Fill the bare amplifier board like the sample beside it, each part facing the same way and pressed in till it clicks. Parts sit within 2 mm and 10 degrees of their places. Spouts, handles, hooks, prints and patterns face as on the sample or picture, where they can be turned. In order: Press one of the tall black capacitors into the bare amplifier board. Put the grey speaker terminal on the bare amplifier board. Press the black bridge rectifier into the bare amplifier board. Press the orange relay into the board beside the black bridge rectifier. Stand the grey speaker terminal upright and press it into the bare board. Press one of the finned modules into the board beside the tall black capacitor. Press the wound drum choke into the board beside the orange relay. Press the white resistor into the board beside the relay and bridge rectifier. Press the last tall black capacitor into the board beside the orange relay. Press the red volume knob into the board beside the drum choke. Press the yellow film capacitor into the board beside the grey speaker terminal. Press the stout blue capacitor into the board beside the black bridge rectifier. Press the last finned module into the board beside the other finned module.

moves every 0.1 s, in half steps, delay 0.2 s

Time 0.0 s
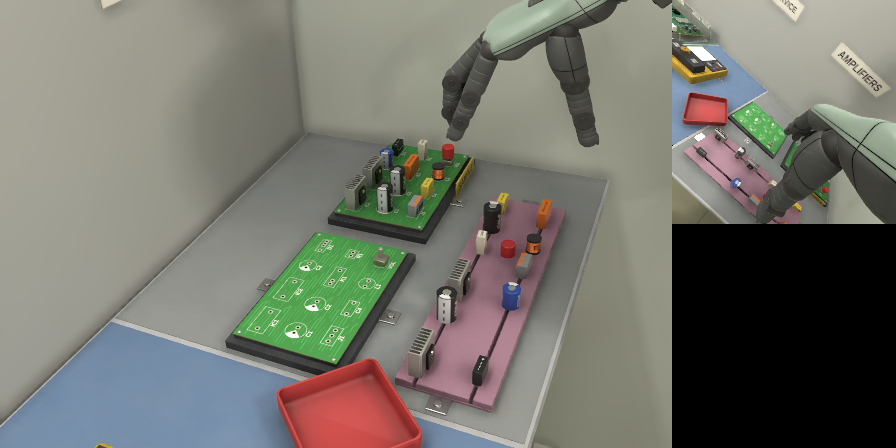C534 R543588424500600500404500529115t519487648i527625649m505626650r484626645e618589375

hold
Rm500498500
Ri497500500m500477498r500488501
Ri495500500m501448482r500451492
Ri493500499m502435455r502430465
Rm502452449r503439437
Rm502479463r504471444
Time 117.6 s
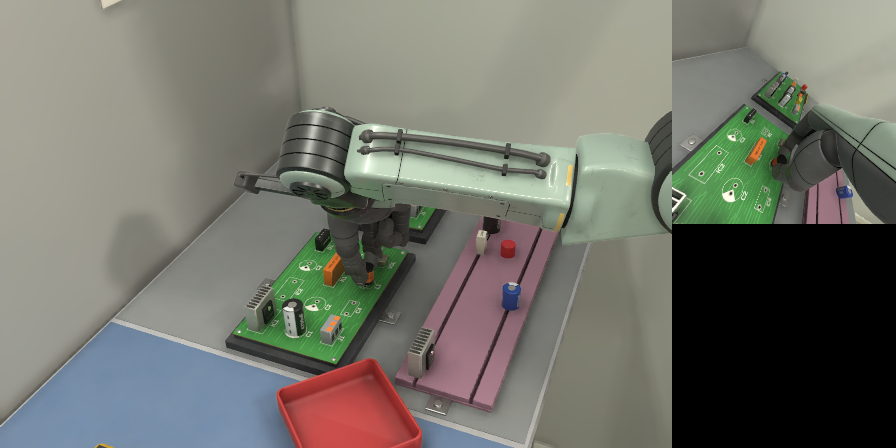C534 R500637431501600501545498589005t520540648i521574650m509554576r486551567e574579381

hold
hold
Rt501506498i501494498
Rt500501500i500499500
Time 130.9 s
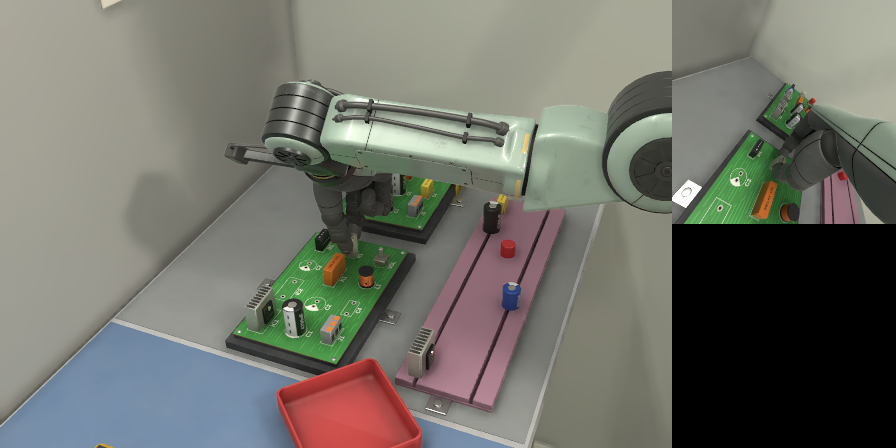C534 R496636448501600501544498590002t520542648i521571650m508554576r486551568e566575388

R503510499
R502504501
R502500501
R500498500
R500498500
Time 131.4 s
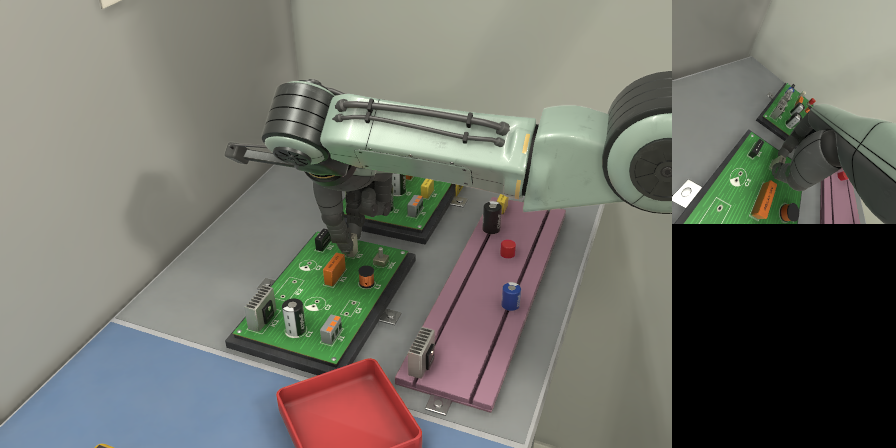C534 R496636448502600501543498590002t520541648i521571650m508554576r486551568e566575388

hold
hold
R500502500t500507498i501493498
R500504500t500501500i500499500
R502502501t500499500i500501500
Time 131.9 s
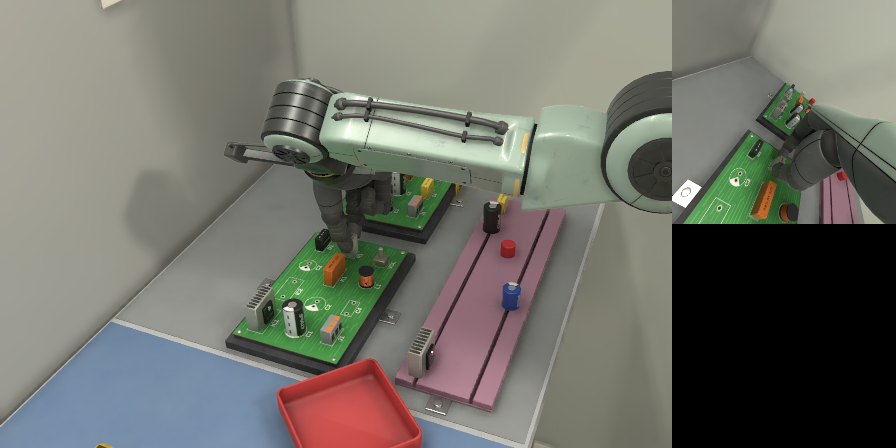C534 R496636448502600501543498590002t520541648i521571650m508554576r486551568e566575388

R502500501t500499500
R500492500t500499500i500501500
R500482500499500502500i500501500
R500464500t500497500i500503500
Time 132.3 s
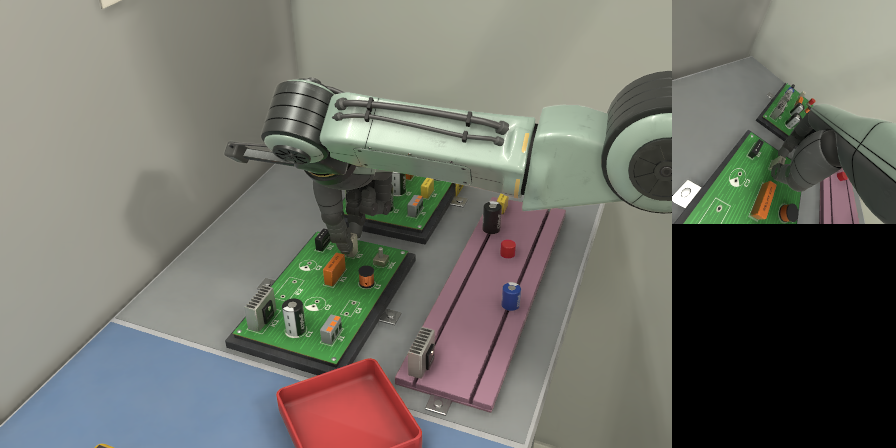C534 R496636448502600501543498590005t520539649i521572650m508554576r486551568e566575388

R504450500m500500501r500499501
R512454503i499503500m500499506r500498506
R526470506499498502500m500499505r500497508
R551484512t499499500m500499509r500498508
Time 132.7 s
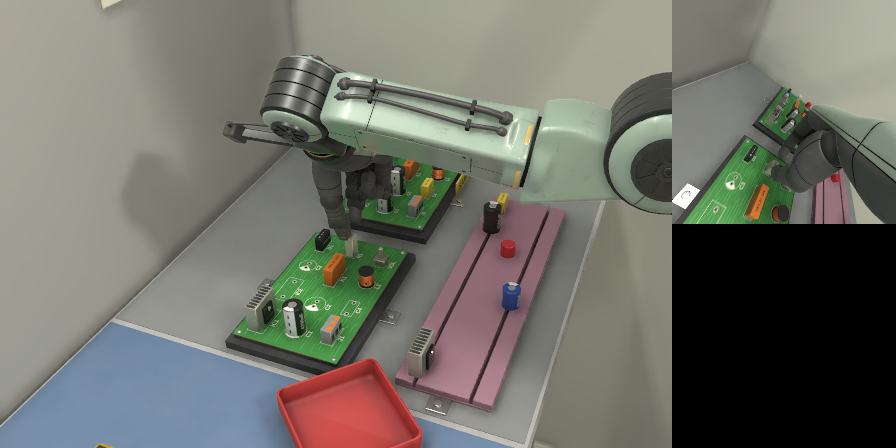C534 R496628448501600501543499590008t520537649i521575650m508554576r486551568e567575388

R578494518500498500500i500501500m500500504r500499506
R598500523500498500500r500500504
R610502526500498500500m500500503
R615502526500496500500
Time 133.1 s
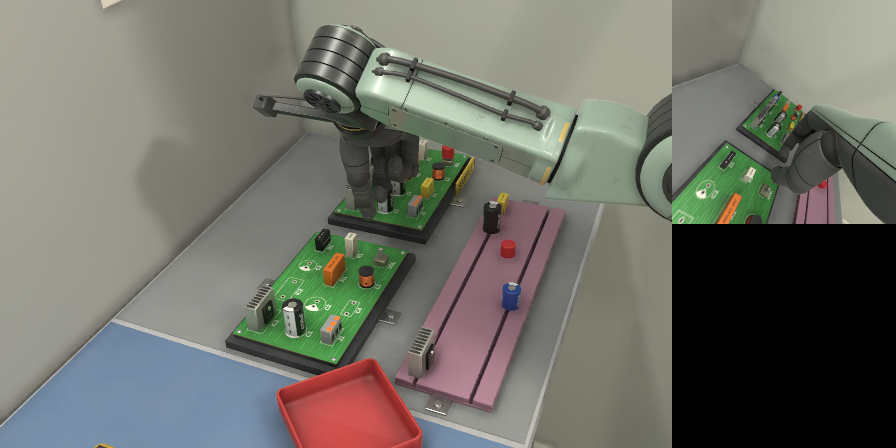C534 R507624451500600500542500591010t520536649i521577650m508553584r486548577e576579387

R613500525r500500501
R599500522501498498500m499500503
R580500518
R554502511501498498500
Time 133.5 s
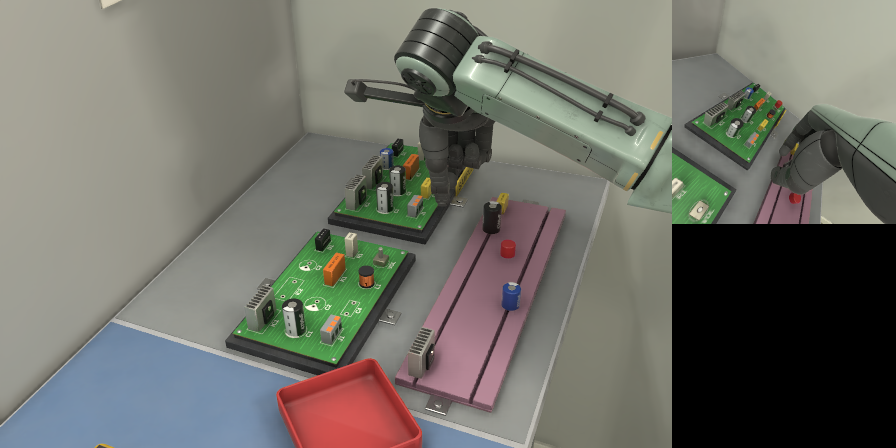C534 R532624457499600499540501592010t519536649i521577650m508553587r486548579e595584382

R528502507m500500501
R511500504
hold
hold
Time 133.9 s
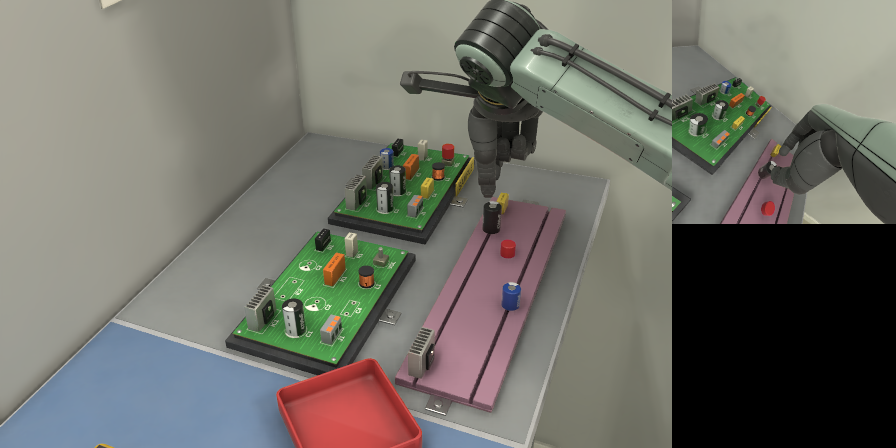C534 R545624460499600499538501592010t519535649i521578650m508552589r486548580e602585377

hold
hold
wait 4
R500504500t500496500i499503500
R501510498t500494500i499505500
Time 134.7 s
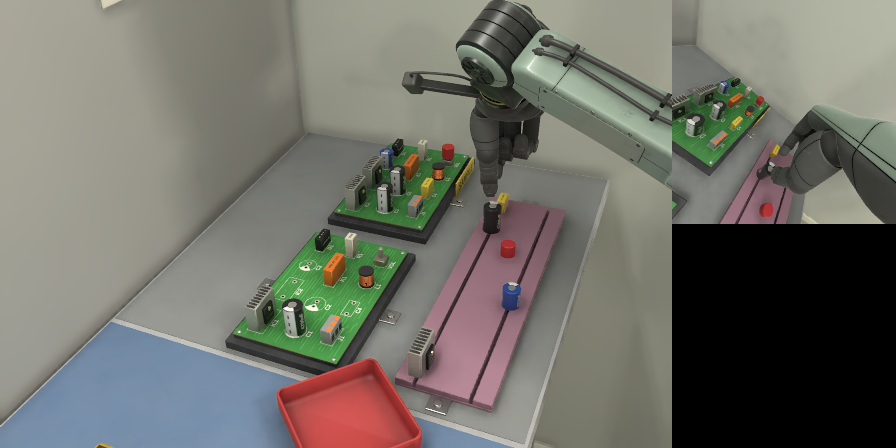C534 R545624460500600500538500592010t519535649i521578650m508552589r486548580e602585377

R501524498i499505500
R501536498
R500540500
R500538500
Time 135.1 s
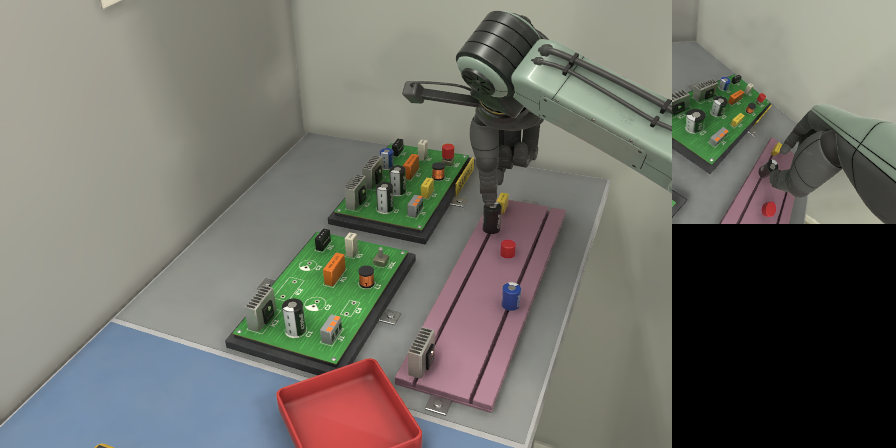C534 R545628460500600500539500592018t519530649i520582650m508552590r486548580e603585377

R500526500
R500512500
R500504500
hold
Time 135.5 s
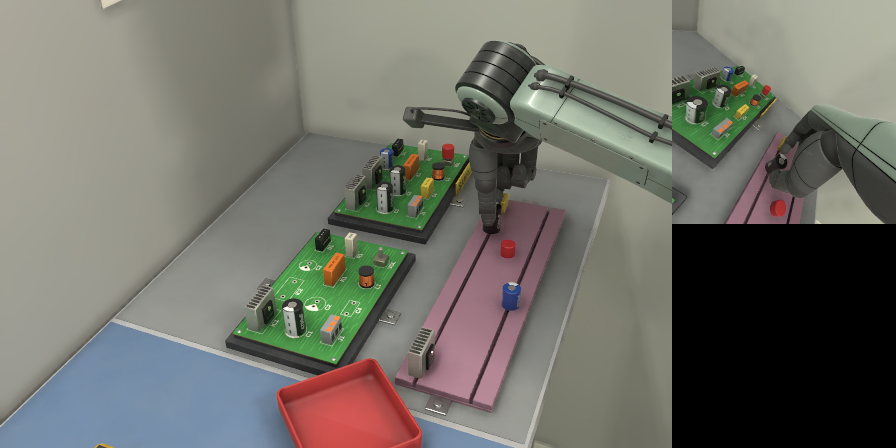C534 R545635460500600500538500592019t519530649i520583650m508552590r486548580e604585376

hold
Rt500502500i500498500
Rt500506500i500495500
hold
Rt500505500i500495500
Rt500504500i501495500
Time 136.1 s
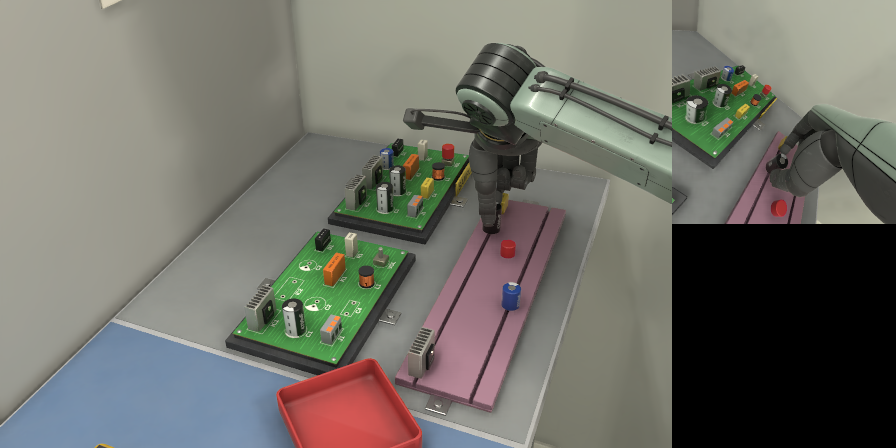C534 R545635460500600500538500592014t519533649i520580650m508552589r486548580e604585376

Ri501495500
Rt500501499i500497499
Rt501506498i501494498m500500498r500500498
Rt501511497i501490497m500500496r500500496
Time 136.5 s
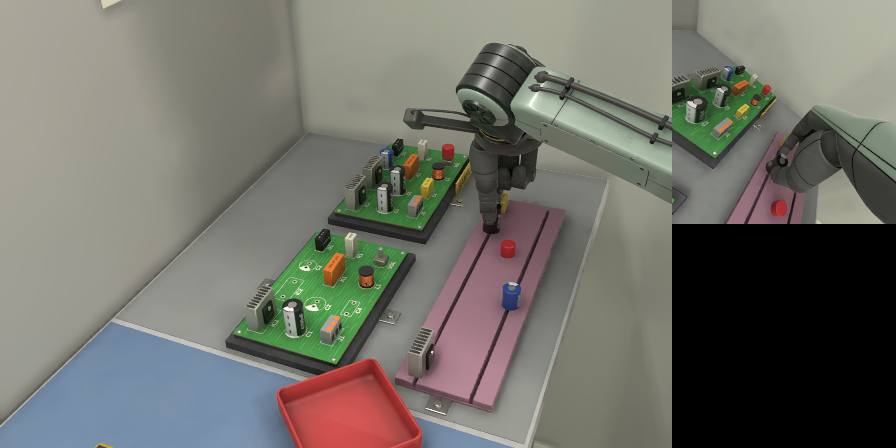C534 R545635460500600500538500592009t519536649i521576651m508552589r486548580e604585376

Rt502513497i502489497
Ri501488497m500500496r500500496
R500492500t501512497i502488497m500500496r500500497
R498482499500498500500m500500496r500500497
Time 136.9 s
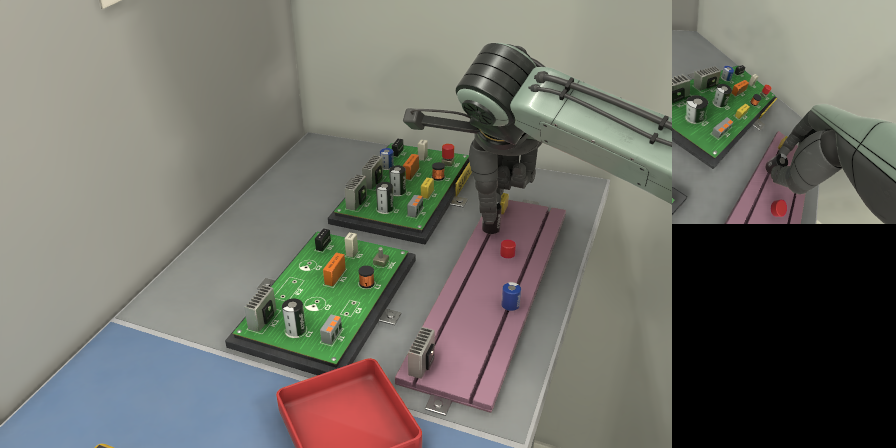C534 R545635460500600500538500592007t520537648i521575650m508553586r486548576e604585376

R493462496500488500500m500500496r500501497
R485446491500476500500
R471448483500456500500m500500496r500501497
R459460475500438500500
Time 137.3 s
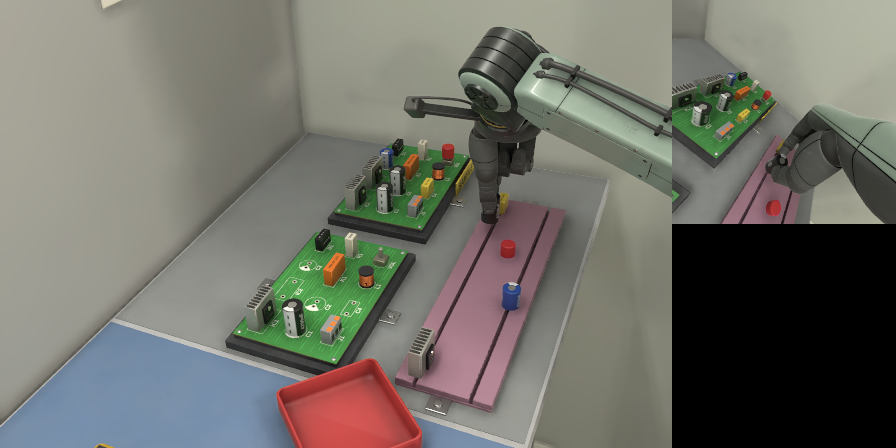C534 R544629459500600500532500595008t519537648i521575650m508553581r486549572e604585376

R450478470500426500500t502512497m500500497r500501497
R444492469500422500500m500501498
R444500469499424502500
R446500470498426503500m500501499r500502499
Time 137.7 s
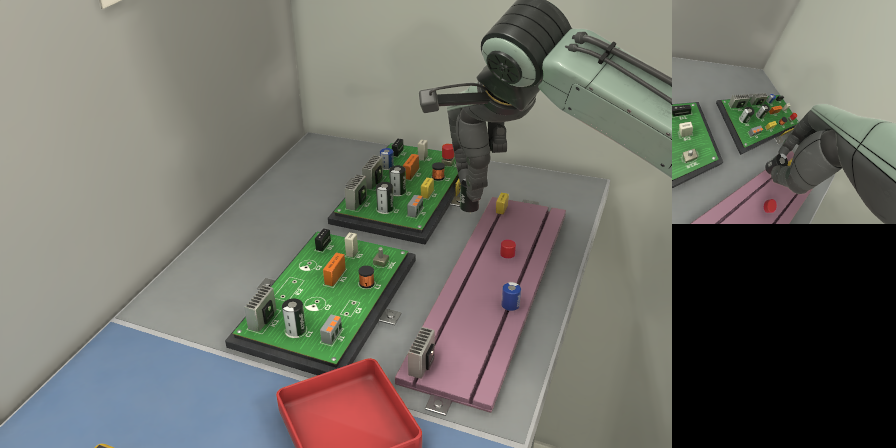C534 R535622453501600500484500599008t519537648i521575650m508553577r486550569e608585373

R448500469499426502500
R448500469499426502500
R447502471498428503500
R445500472498428503500
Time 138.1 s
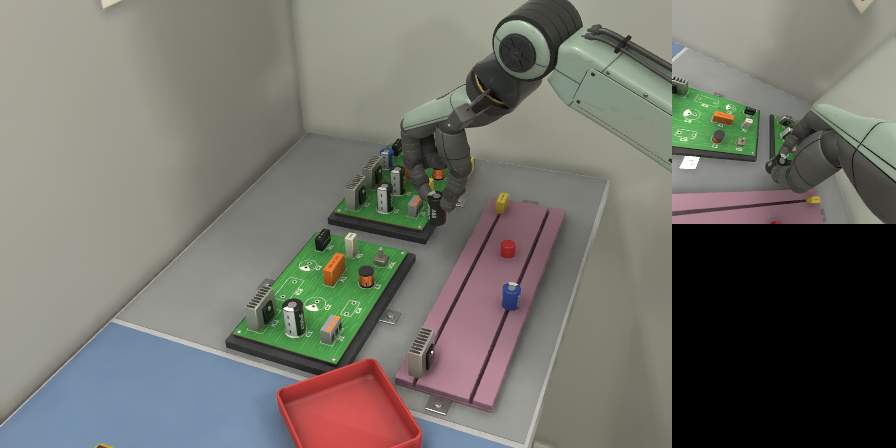C534 R523622446502600500433501574008t520537648i521575650m508554576r486552568e609585372

R446502470499426502500
R444500469499424502500
R442500468497420501500
R442500468497420501500
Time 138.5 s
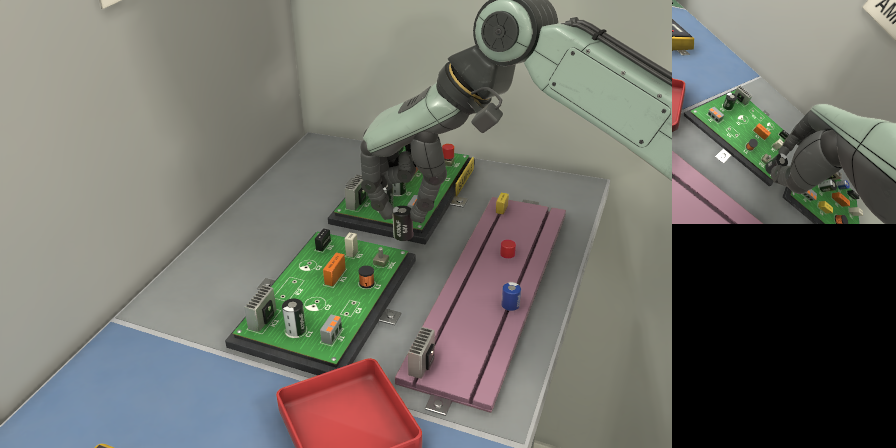C534 R511622439501600501403500526008t520537648i521575650m508554576r486552568e603585377

R442500468497420501500
R441500467497420501500
R441502467497420501500
R443510466497420501500
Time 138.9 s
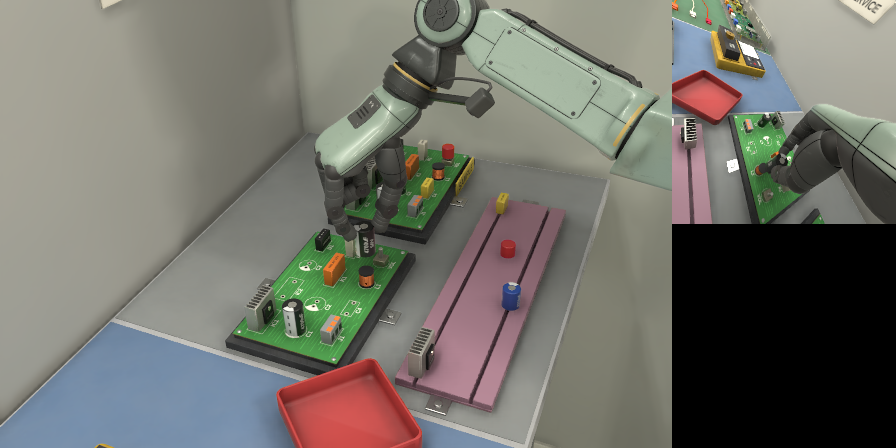C534 R498622432500600501406501465008t520537648i521575650m508554576r486552568e590582389

R448520469497426501500
R459530475498438499500
R471532483498454499500
R483522490497474501500
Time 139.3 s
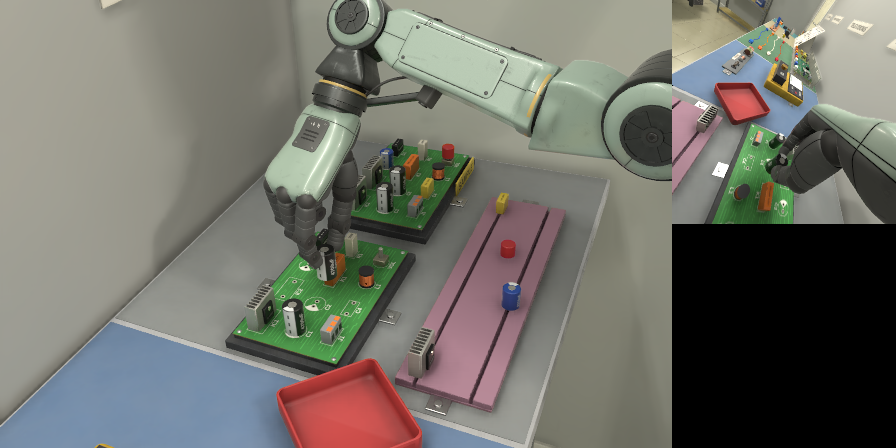C534 R486625425500600501441500419008t520537648i521575650m508554576r486552568e572575400

R493510496499488502500
hold
R500500500
hold
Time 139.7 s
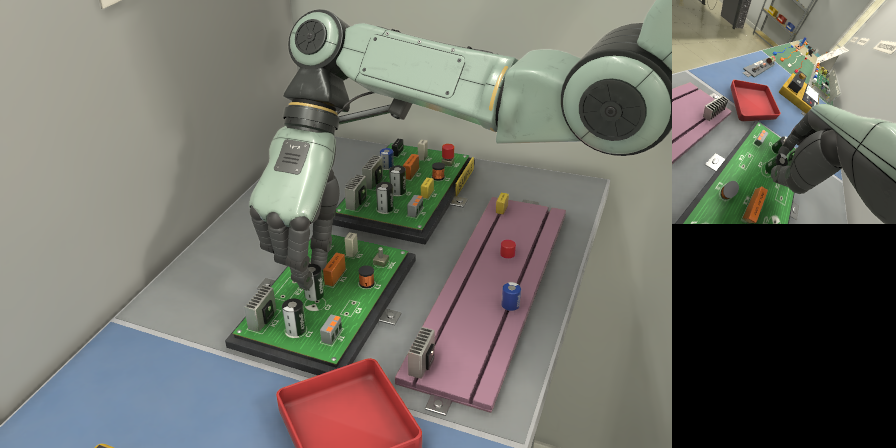C534 R483630423500600500457500410008t520537648i521575650m508554576r486552568e563570404

hold
hold
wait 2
R500502500500504500500t503514496i502486495
R500504500500506500500t503516495i502484494
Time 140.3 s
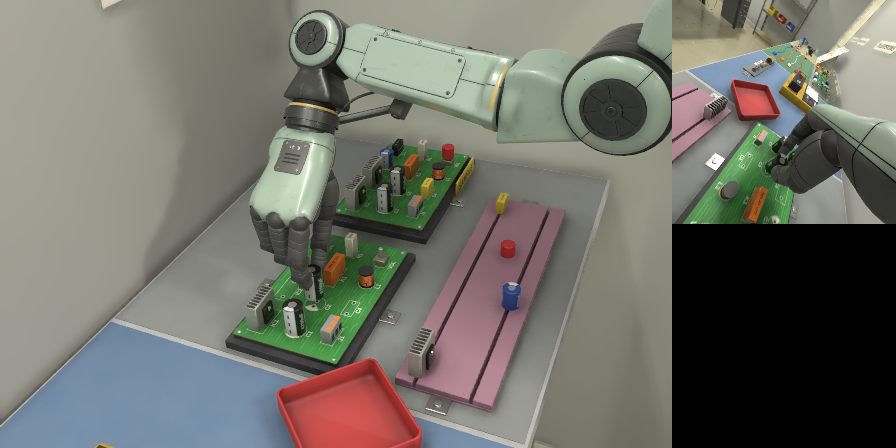C534 R483630423500600500457500410008t520537648i521575650m508554576r486552568e563570404

R500506500500506500500t503517495
R500506500t502517495i502484495
R500508500
R500510500
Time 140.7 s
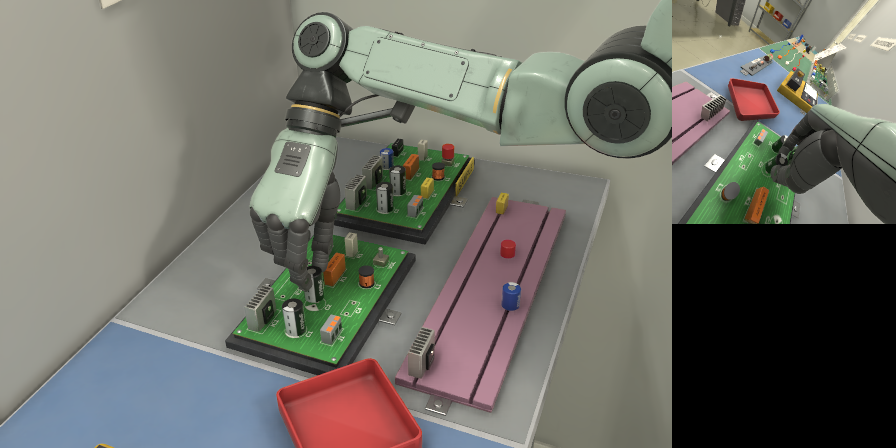C534 R483631423500600500454500411008t521537648i521575650m508554576r486552568e564570404

R500510500
R500512500
R501512498
R503516499
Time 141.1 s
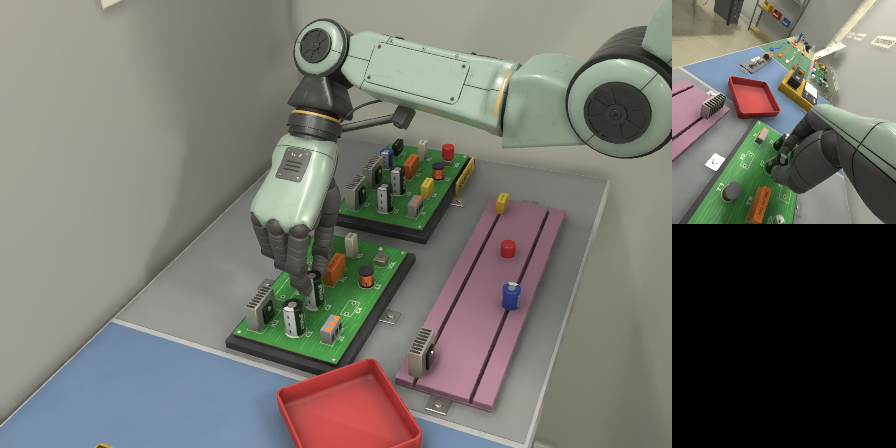C534 R483632423500600500453500412008t520538648i521575650m508554576r486552568e564570404

R503518499
R501518498
R501516498
hold
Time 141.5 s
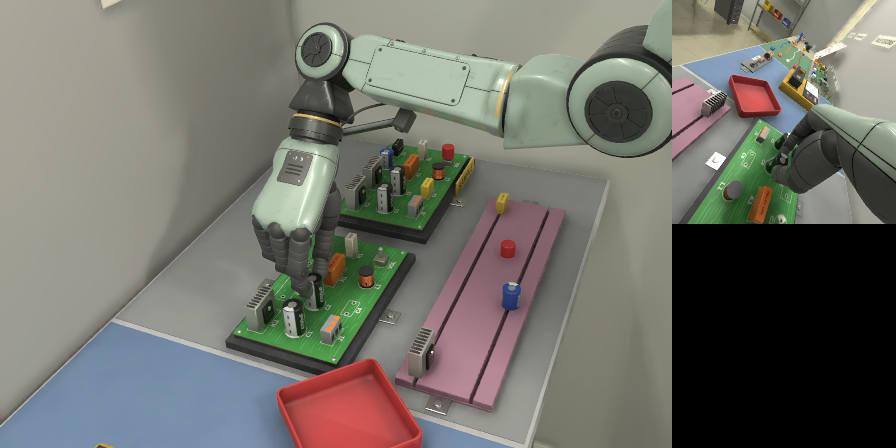C534 R483634423499600500454500411008t520538648i521575650m508554576r486552568e564570404

hold
R500510500
R500504500t502515496i502485495
R500500500
R500498500
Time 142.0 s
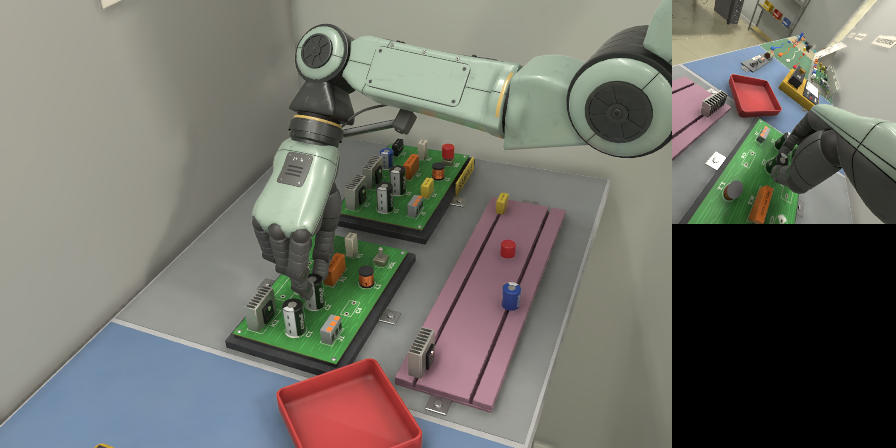C534 R483634423499600500454500411007t520538648i521575650m508554576r486552568e563570404

R500496500
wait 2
R500500500t501507498i501493498
R500504500t500501500i500499500
R500502500t500499500i500501500
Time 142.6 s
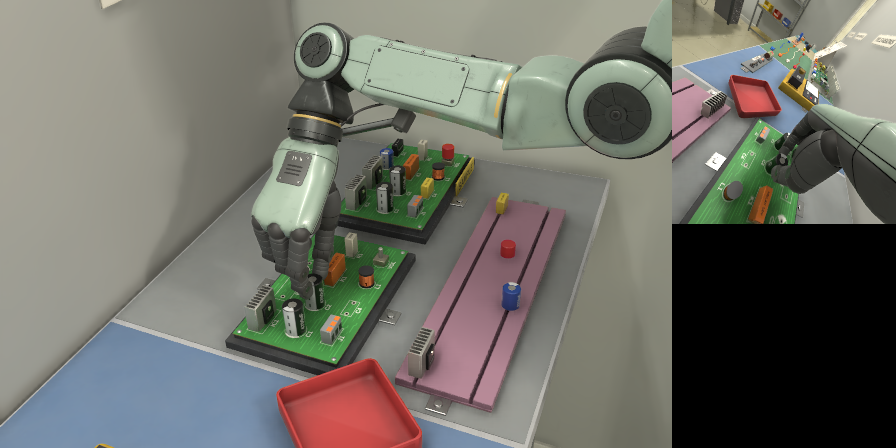C534 R483633423500600500453500411008t520537648i521575650m508554576r486552568e564570404

R500500500
R500494500t500499500i500501500
R500484500t500499500
R500472500t500497500i499503500
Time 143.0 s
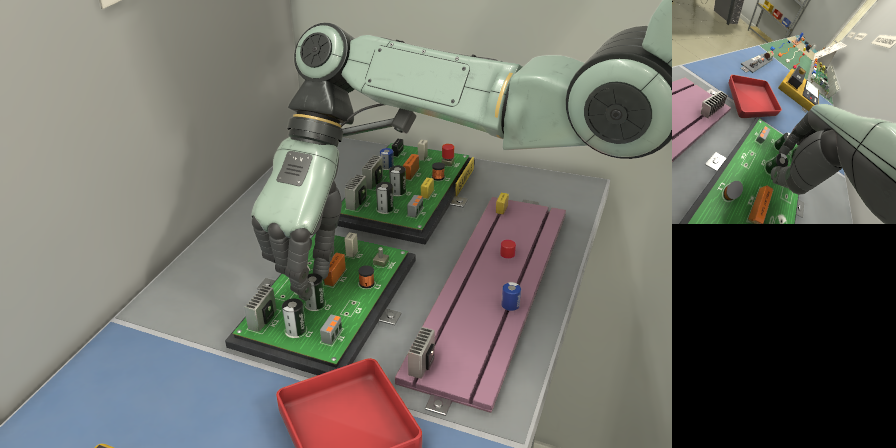C534 R483633423500600500453500412011t519536649i521577650m508554576r486552568e564570404

R500468500
R504476500500504500500m500498504r500498505
R514486504501510498500i500501500m500499504r500497508
R533496511501526498500t500499500m500499509r500497508
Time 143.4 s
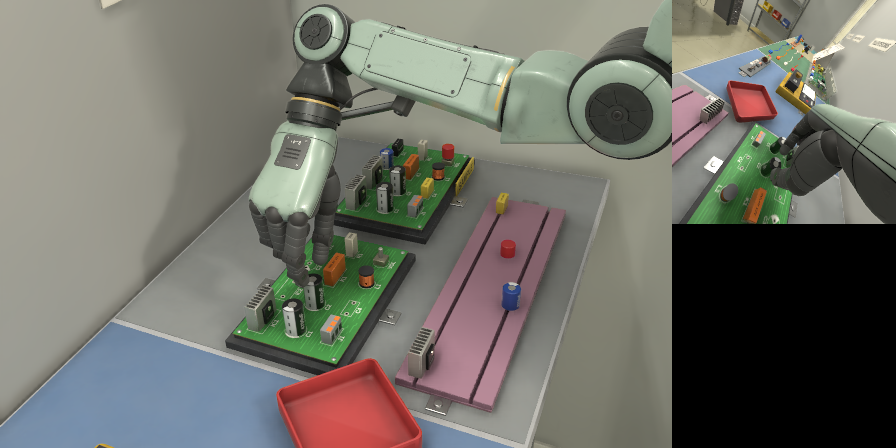C534 R483627423500600500453500412015t519533649i520580650m508554576r486552568e564570404

R554500518500540500500m500500507r500499506
R578500525499552502500m500500504r500500504
R594500530500562500500m500500503r500500503
R602502533500566500500m500500503
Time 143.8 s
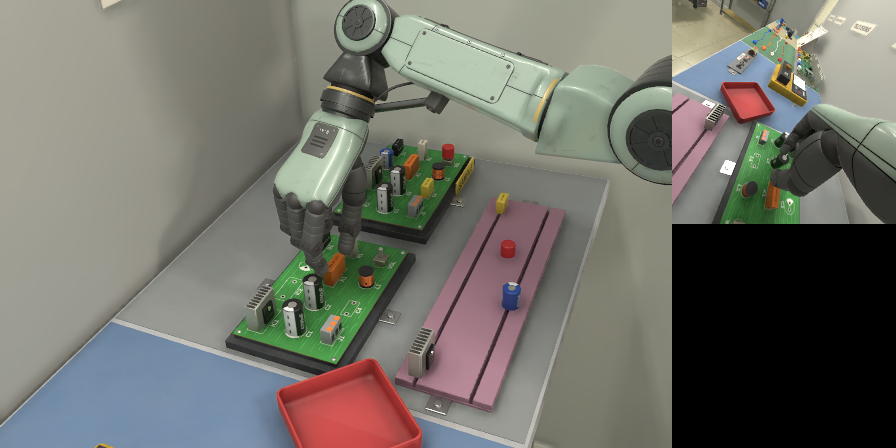C534 R492626426500600500434500425015t519532649i520581650m508552585r486549577e573576400

R606502533500568500500
R610502535501570498500m500500503r500500501
R610502535501570498500
R608502534501570498500
